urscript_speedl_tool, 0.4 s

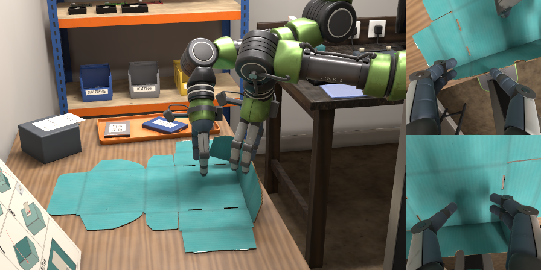R -10 552 1181, 0 100 3, -7 -3 100, 59, tips 0 -39 145, 12 38 146, -12 38 146. L 81 491 1056, -18 98 -7, 35 13 93, 60, tips 0 39 145, 12 -38 147, -12 -38 147. Base. Camera 596, -1 38 92, 100 2 0

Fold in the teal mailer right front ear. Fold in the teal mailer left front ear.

speedl(in_tool([-0.001, -0.003, 0.040, 0.00, 0.00, 0.00]), a=5) # right
rq_move(134) # right
set_thumb([0.000, 0.000, 0.000]) # right
set_index([0.000, 0.000, 0.000]) # right
set_middle([0.000, 0.000, 0.000]) # right
speedl(in_tool([-0.094, -0.005, -0.004, 0.15, 0.22, 1.00]), a=5) # left
rq_move(134) # left
set_thumb([0.000, 0.000, 0.000]) # left
set_index([0.000, 0.000, 0.000]) # left
set_middle([0.000, 0.000, 0.000]) # left
set_base([0.000, 0.000, 0.000])
